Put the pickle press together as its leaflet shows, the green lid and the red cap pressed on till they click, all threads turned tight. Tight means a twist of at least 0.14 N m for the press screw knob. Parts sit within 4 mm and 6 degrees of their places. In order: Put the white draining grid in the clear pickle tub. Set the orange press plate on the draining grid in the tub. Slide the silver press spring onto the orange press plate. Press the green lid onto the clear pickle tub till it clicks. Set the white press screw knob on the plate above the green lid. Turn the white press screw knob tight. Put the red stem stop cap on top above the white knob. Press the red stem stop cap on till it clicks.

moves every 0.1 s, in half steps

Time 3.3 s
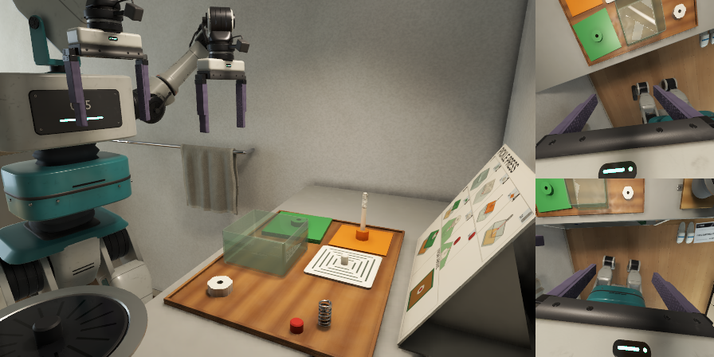C516 R420523429500600500440500420128e371469374 L470533479500600500440500420128e452468552

hold
B504500503
B515500512
B530501524
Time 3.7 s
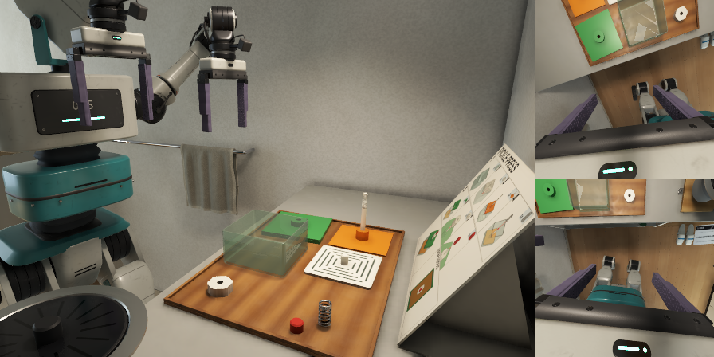C516 R424523428500600500442500418128e374469372 L472533480500600500442500418128e453468552

B543501535
B553502542
L502500501 B558502546
R502500501 B558503547
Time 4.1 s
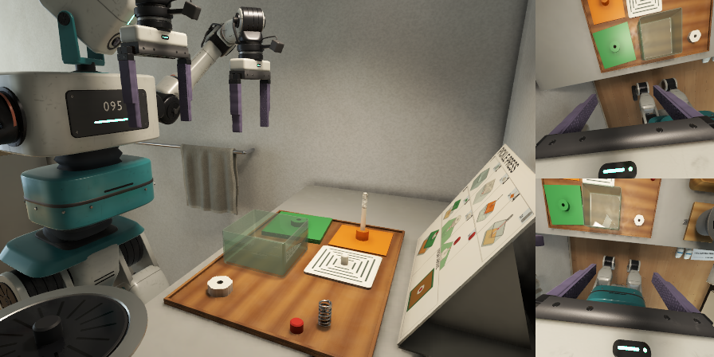C516 R449523424500600500453500412128e404469363 L491533482500600500453500412128e461468551

B554502544
B546502538
L497500500 B535501529
B521501518
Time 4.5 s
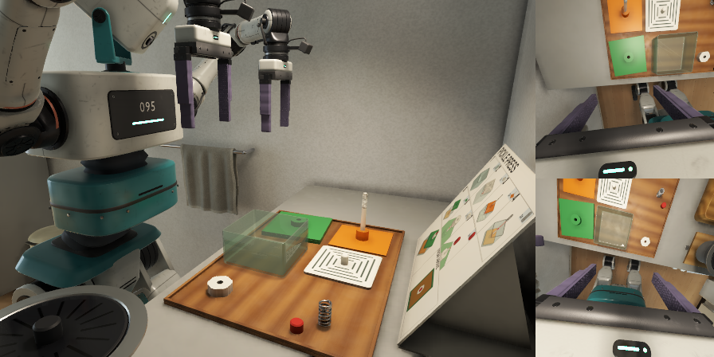C516 R470523424500600500463500407128e435469358 L505533485500600500463500407128e469468551

L497498500
hold
hold
hold
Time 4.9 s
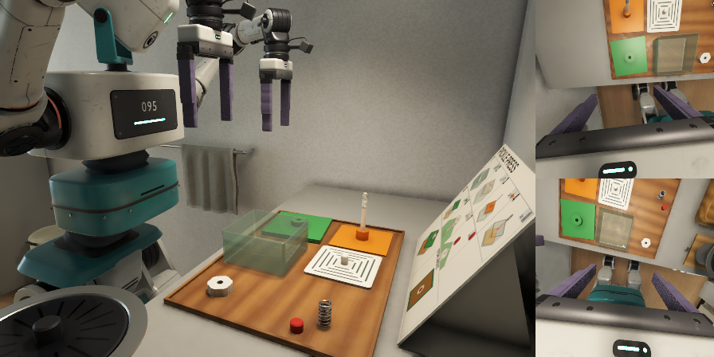C516 R470523424500600500464500407128e437469358 L505533486500600500463500407128e469468551

hold
hold
R498500499
hold
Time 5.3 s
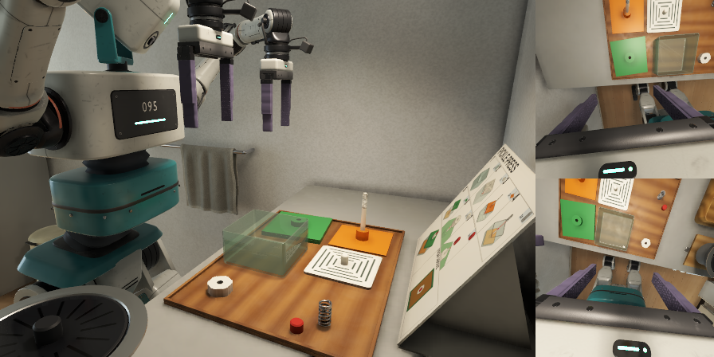C516 R470523424500600500463500407128e437469358 L505533486500600500463500407128e469468551

hold
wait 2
L502498501
L503496503498496499500
L505494507496494499500
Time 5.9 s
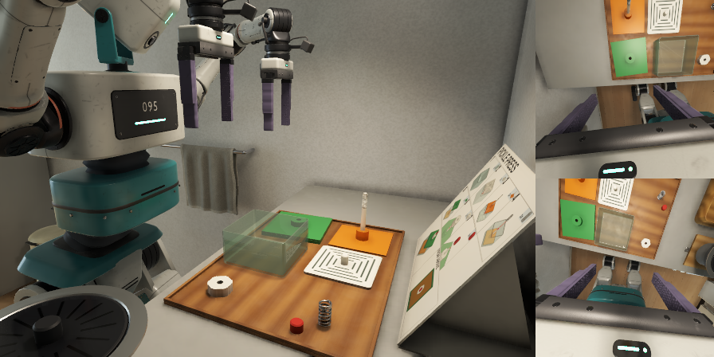C516 R471523424500600500463500407128e437469358 L506532486501600499465499406128e469468552

L507492511494492498500
L510490513491490498500e485510521
L510486516490486497500e481512526
L512484517488484495500e480518530
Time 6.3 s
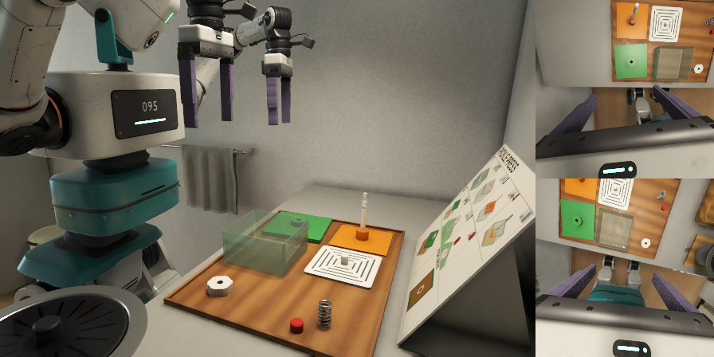C516 R471523424500600500464500407128e437468358 L508530489503600492473493404128e466471556

L513484519485484496500e477524533
L513482521483482496500e478530536
L515480523481480497500e479534537
L515482523478480498500e479540537
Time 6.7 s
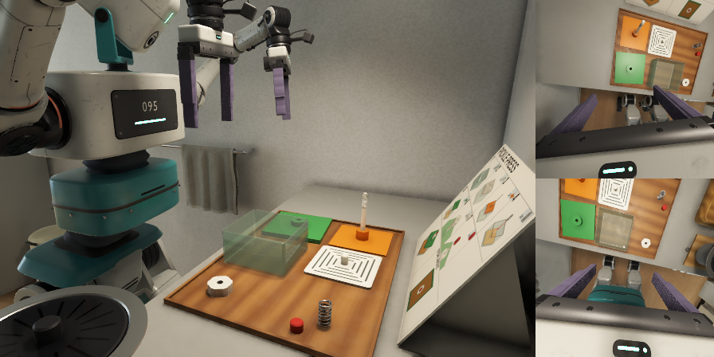C516 R470523424500600500463500407128e437469358 L511526494508597479487480403128e461477564

L515484520476480498500e479546537
L514484517474480500500e483552536
L514484514474482500500e489556532
L512486510473484501500e494560529
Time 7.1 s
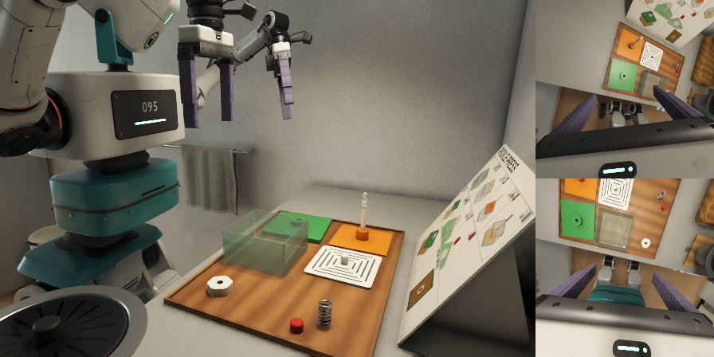C516 R471523424500600500463500407128e437469358 L514523497512592464499463407128e458489572

L513488503472486503500e501564524
L514488496471488504500e507568519
L512486489469490506500e515570513
L509486479469494506500e523572506
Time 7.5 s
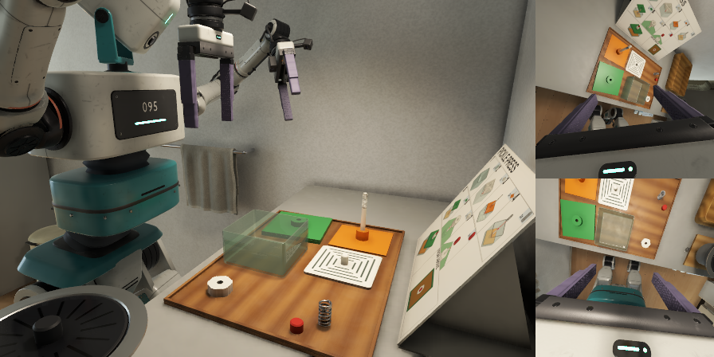C516 R471523424500600500463500407128e437469358 L517519496514580442509441420128e459504576

L510484469469498506500
L509482461472500505500e541558488
Re502500501 L512482458476502506500e547550482
L520482460481502505500e555544475
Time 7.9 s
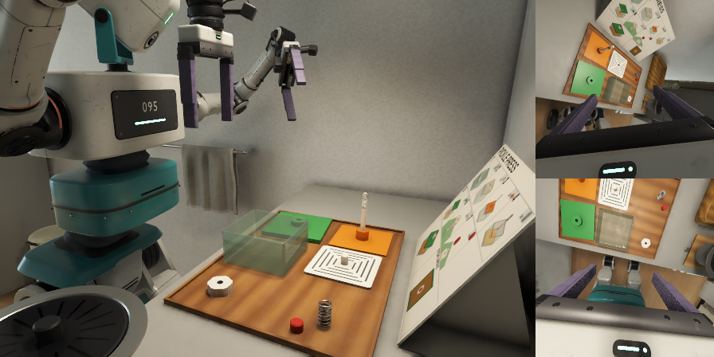C516 R471523424500600500463500407128e437469358 L519516489511569429512428432128e468518574

L528482461487502503500e557534469
L532486459493502502500e560522462
L531484453494502501500e559510458
L531484447498504499500e558500455
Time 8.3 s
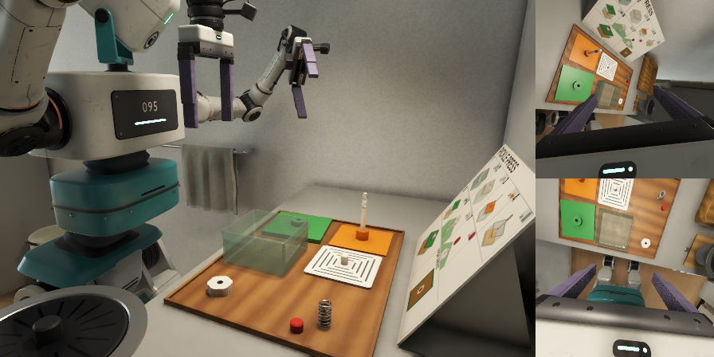C516 R471523424500600500463500407128e437469358 L526512478508564423511423437128e481524566

L525498442506508499500e557486451
L512526435514516499500e551484451
L501550433520522498500e544482453
L493560440524524499500e540480455
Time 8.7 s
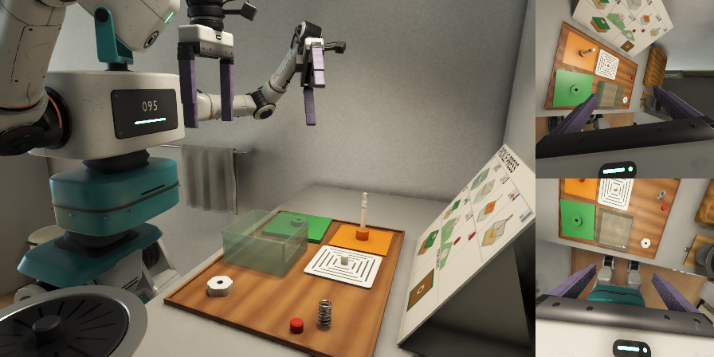C516 R471523424500600500464500407128e437468358 L529517466500571430504430429128e493520555

Re500498500 L491560445525522498500e534474456
L488558451527522496500e529470456
L489554460527520496500e527468455
L493550468526518493500e523466457
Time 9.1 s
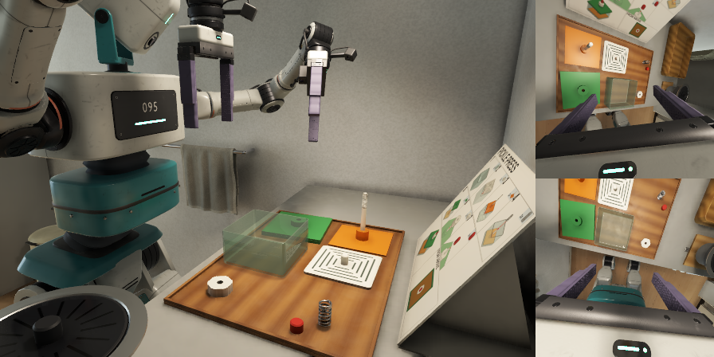C516 R471523424500600500463500407128e437469358 L526530455491584446490446417128e500514545

L495548475528518492500e519464458
L497544485528516492500e515462460
L499540492528514492500e510462466
L503534497525512492500e508462465
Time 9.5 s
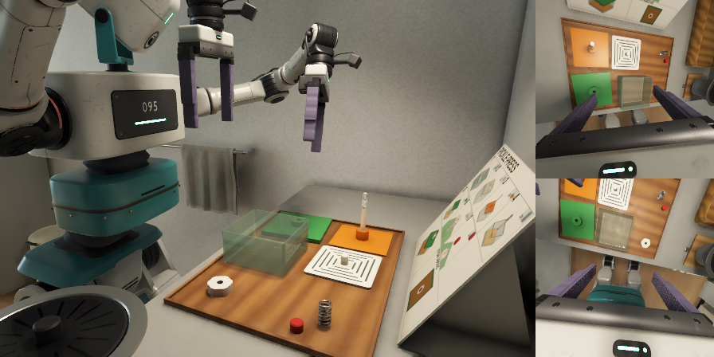C516 R471523424500600500463500407128e437469358 L526541451491595469475468409128e503506536

L506530502523510491500e506464468
L508526506523508491500e503468471
L508522509522508492500e502470473
L509518510519508493500e499472479
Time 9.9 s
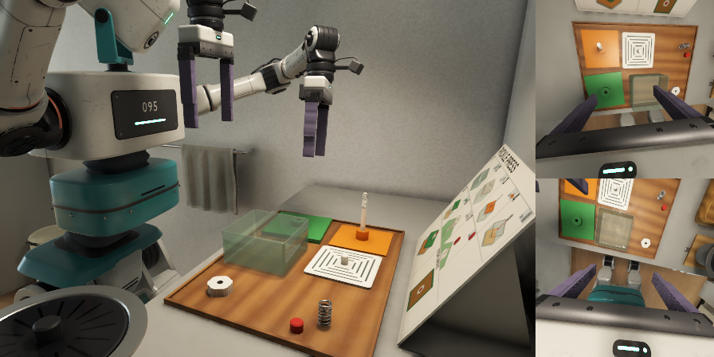C516 R471523424500600500463500407128e437469358 L527546452494599484468483407128e504499530

L511512512516506493500e498474480
L511510512515504494500e498478483
L508508509512502495500e499482486
L506506508509502495500e498486490
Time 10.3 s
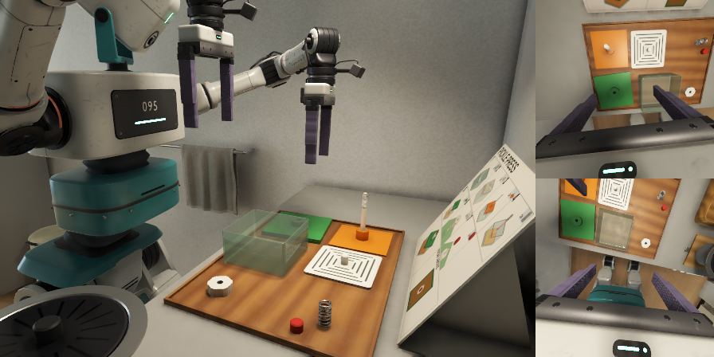C516 R471523424500600500464500407128e437468358 L530548455498600496464496407128e504494526

L505504507508502496500e498490493
L503500505
L502500501501500498500
hold
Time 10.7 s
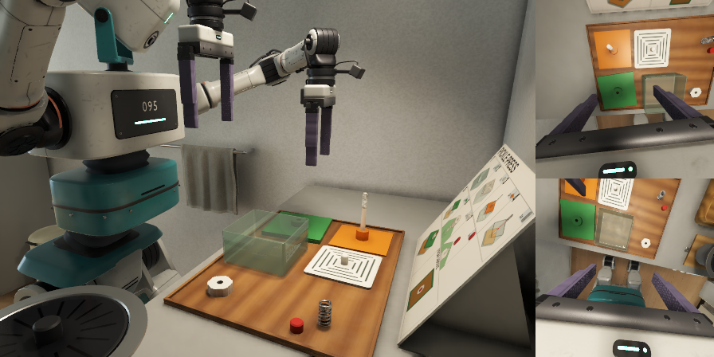C516 R471523424500600500463500407128e437468358 L530548456500600500463500407128e504493525

hold
R501502498500500500460 L500502500500500500460
R506508492500500500460 L501508493500500500460
R517518483500500500460 L504516483500500500460
R532536467500500500460 L509532464
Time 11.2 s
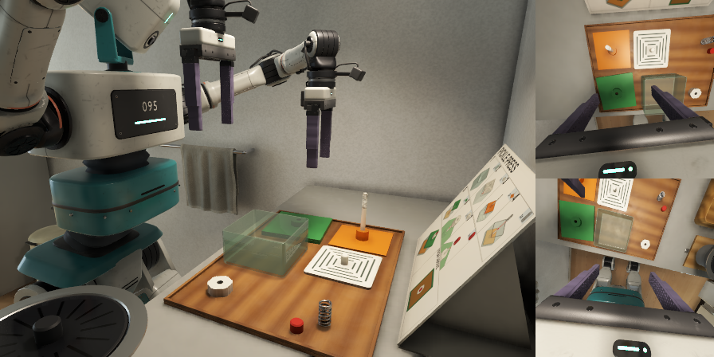C516 R472525422500600500463500407103e438470356 L531550454500600500463500407109e505493524

R545554452500500500460 L515548447500500500460
R553564443500500500460 L518560437500500500460
R558566439500500500460e507540470 L519564433500500500471
R558564439500500500480 L519564430
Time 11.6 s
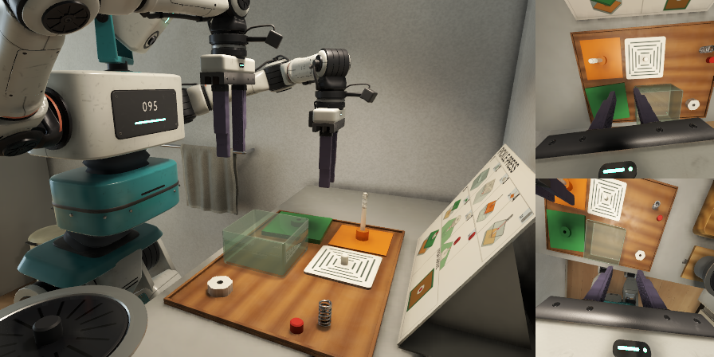C516 R483538411499600500464500407047e440479350 L534562441500600500463500407040e508498511

R558564439 L519564430
R557566441 L519564430
R557566441 L518564432
R558566439 L517562439
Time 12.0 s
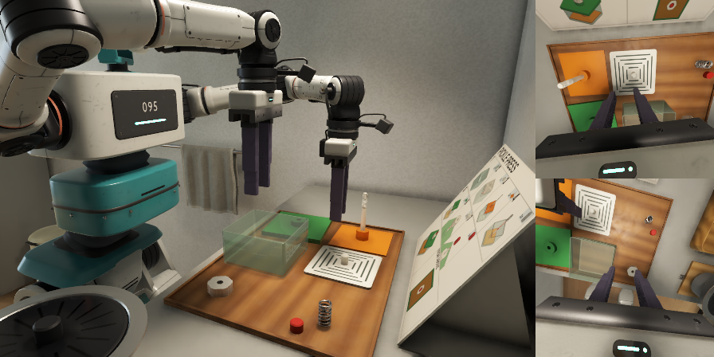C516 R495551399499600500464500407045e443488345 L538575428499600501463500407040e510506495

R558566439 L514558449
R558566439e512534495 L510544466
R557566441 L506528484498502499500
R559564442 L502514494
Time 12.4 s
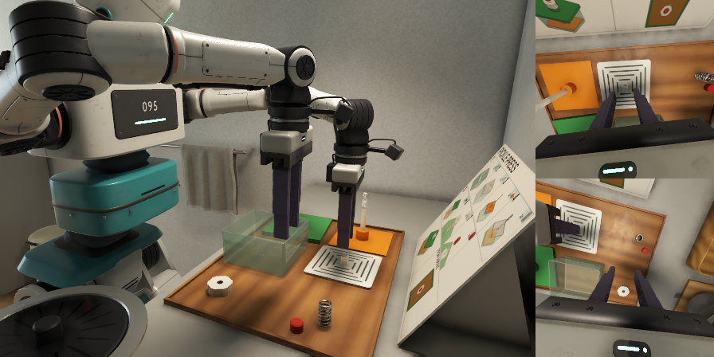C516 R509567384499600500463500407045e446497344 L541586418500600500463500407040e509512485

R559566442
R553566445
R545562452
R531548469
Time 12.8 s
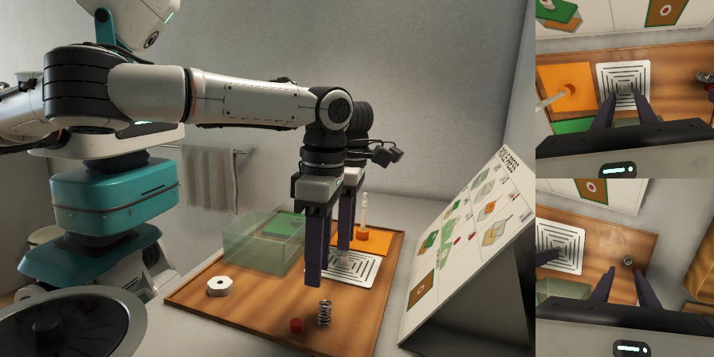C516 R521581373499600501464500407045e451507346 L541587418500600500463500407040e509512485

R517532483
R508514494
R503504500
hold
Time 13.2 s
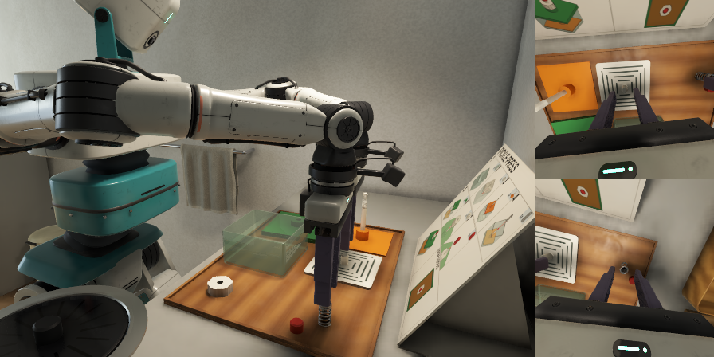C516 R523586370499600500464500407045e452510347 L541587418500600500463500407040e509512485

hold
L500512500
L500528500
L500544500
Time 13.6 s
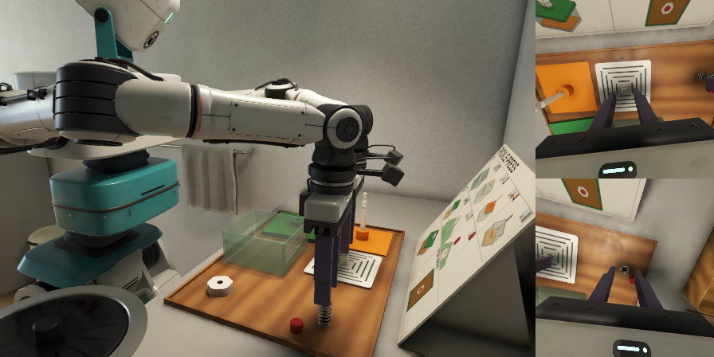C516 R523586370500600500463500407045e452510347 L541589418500600500463500407040e509514485

L502550501
L502540501
L500520500
L500506497
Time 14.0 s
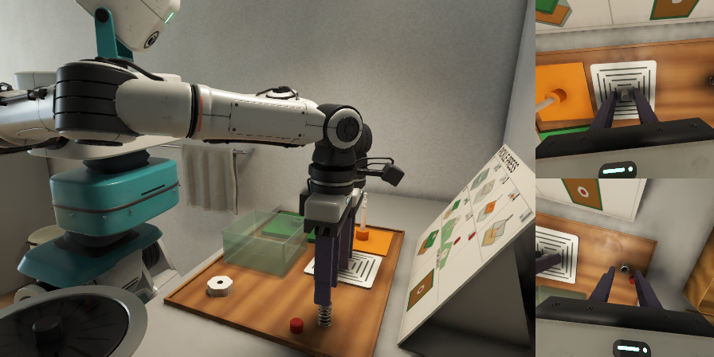C516 R523586370500600500463500407045e452510347 L541598418500600500463500407040e509518485

L501502498
hold
L500500500500500500460
hold
hold
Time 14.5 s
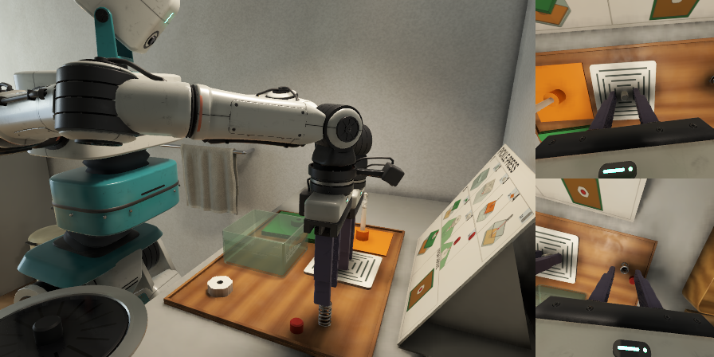C516 R523586370500600500463500407045e452510347 L541598418500600500463500407040e509518484

hold
hold
hold
hold
hold
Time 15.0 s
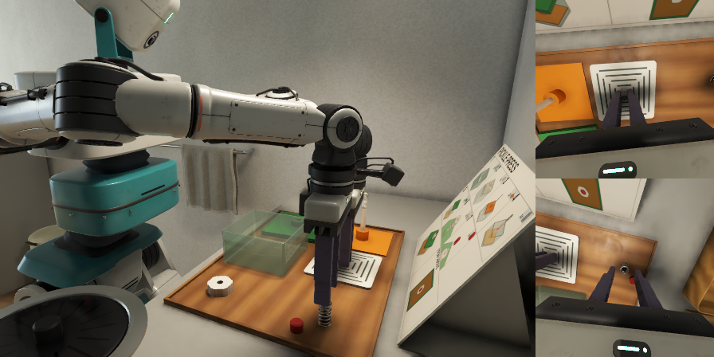C516 R523586370500600500463500407045e452510347 L541598418500600500463500407015e509518484

L499486502e499482504
L499470502e499476507
L495446503
L489426504
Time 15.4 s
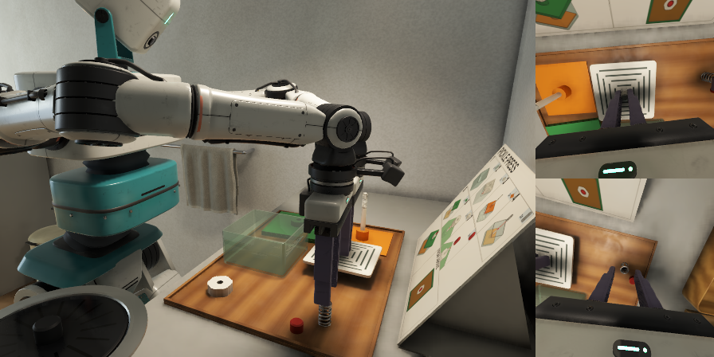C516 R523586371500600500463500407045e452510347 L540590418500600500463500407015e509514486

L482416506
L474420507
L456440513
L435462519
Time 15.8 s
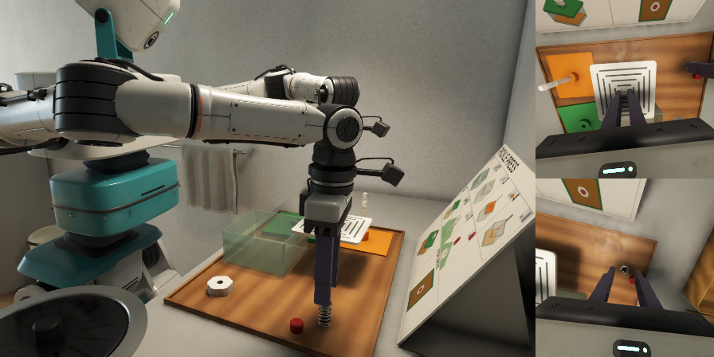C516 R523586370500600500463500407045e452510347 L534575420500600500463500407015e509504491

L420482524502498501500
L410494527
L405500527e499480538
L405502527e497480531
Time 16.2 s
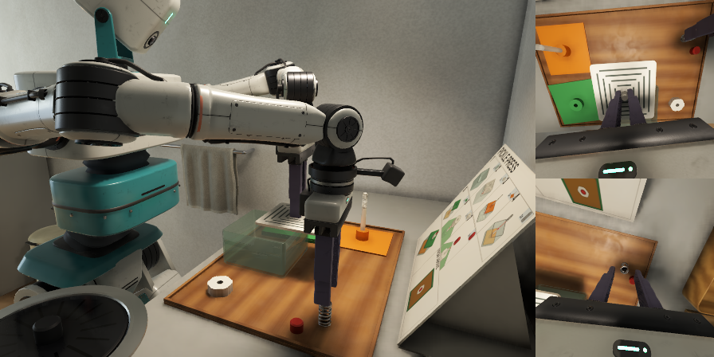C516 R523586371500600500463500407045e452510347 L513573426501600500463500407015e509500500

L414506525
L428510521
L453512513
L474512507
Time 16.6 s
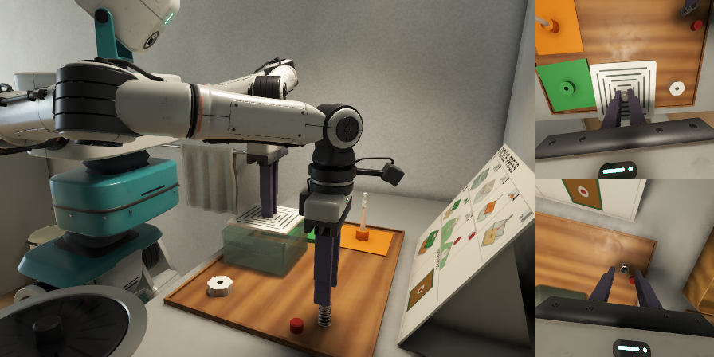C516 R523586371500600500463500407045e452510347 L500575429500600500463500407015e509498503

L489508504
hold
hold
hold
L503502500501498496500
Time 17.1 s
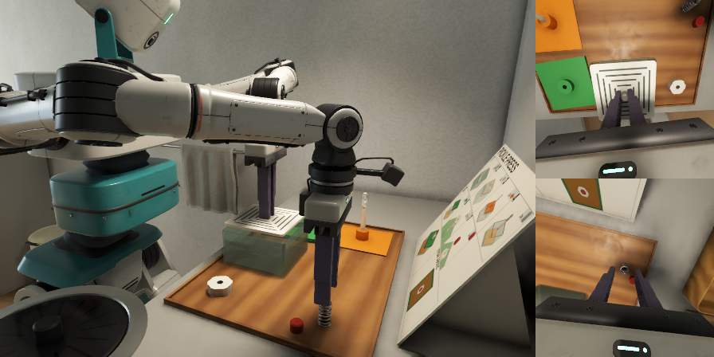C516 R523586370500600500463500407045e452510347 L499576430500600501464501407015e509499503

L504504501502498491500
L503508500
L500510500
L496508499
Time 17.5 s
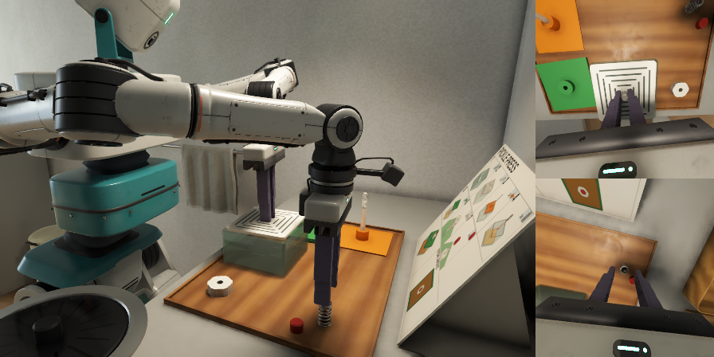C516 R523586370500600500463500407045e452510347 L499577430503600502464503407015e509498502

L491504498
L494506498500502503500
L498514499498502506500
L502534501498500506500
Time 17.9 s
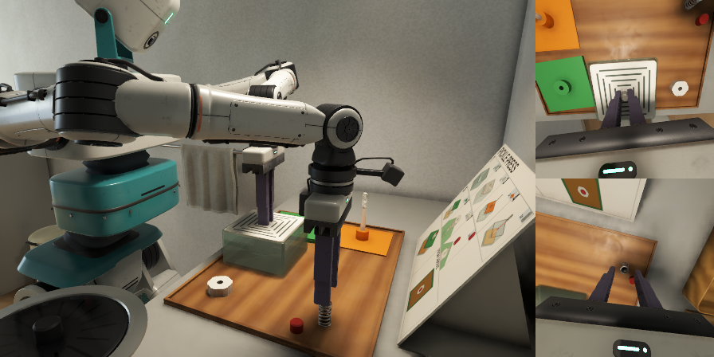C516 R523586370500600500463500407045e452510347 L498580429501600500464501407015e509500502

L502556501
L503572500
L502574501e505530491
L502554501499500502500
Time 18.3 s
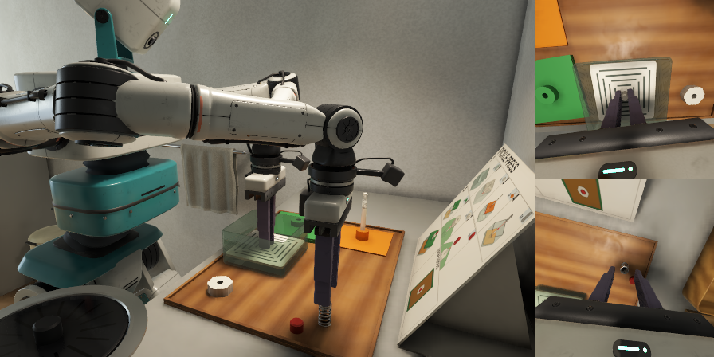C516 R523586370500600500463500407045e452510347 L498595430500600501464501407015e510507501

L500530500
L500512500
hold
hold
L500502500500500500522
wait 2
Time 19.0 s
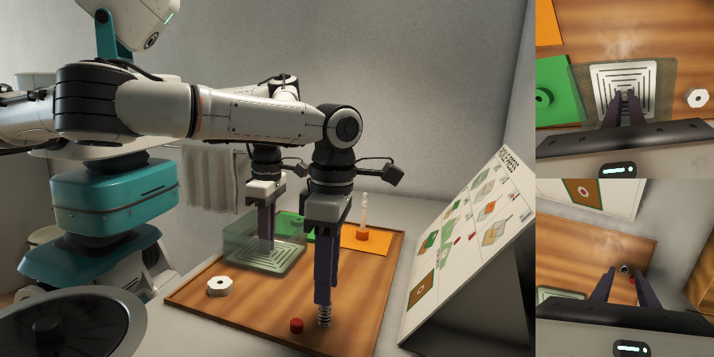C516 R523586371500600500463500407045e452510347 L499597430499600500464500407015e511509501

hold
hold
hold
L500492500
L500480500
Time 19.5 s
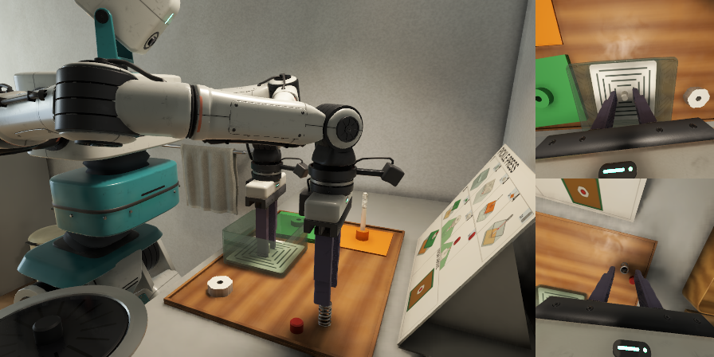C516 R523586370500600500463500407045e452510347 L499597430499600500464500407037e511509501

L506458502
L516434506
L532424511
L553428518
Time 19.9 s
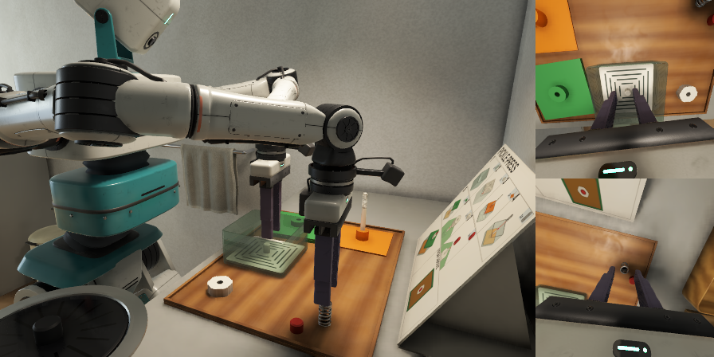C516 R523586370500600500463500407045e452510347 L502584431500600500464500407037e510503505

L569440523
L581454528
L589464530
L594470531e497492519
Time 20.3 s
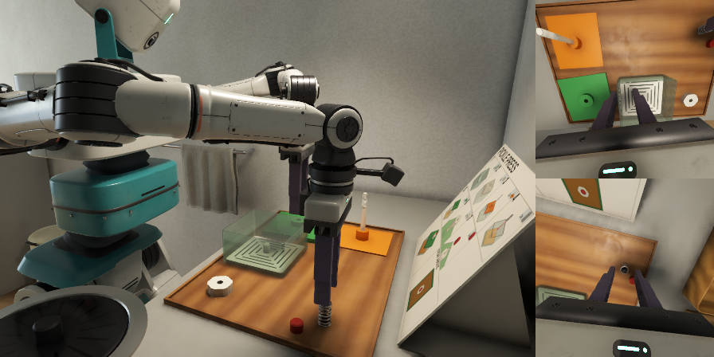C516 R523586371500600500463500407045e452510347 L517574436499600500464499407037e509501511

L595474532e498494512
L597474534e498494506
L595476532e500500497
L595474532
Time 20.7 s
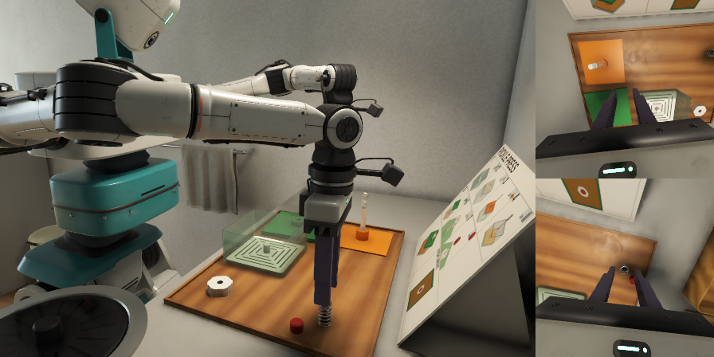C516 R523586370500600500463500407045e452510347 L540567445499600500464499407037e509500513

L589480530
L581486528
L563496521
L539504512
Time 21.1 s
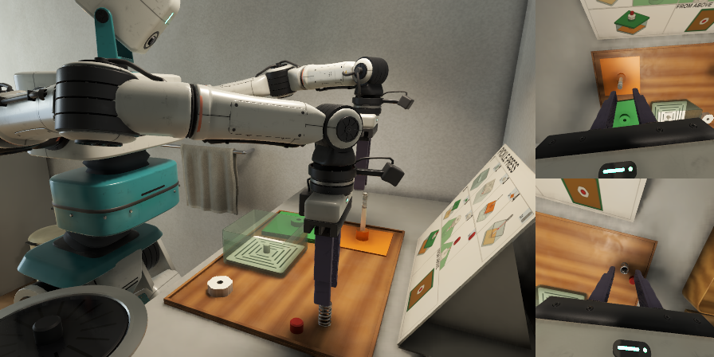C516 R523586370500600500463500407045e452510347 L557564451498600500464499407037e509501508

L519506505
L506504502
L500502500500500497500
hold
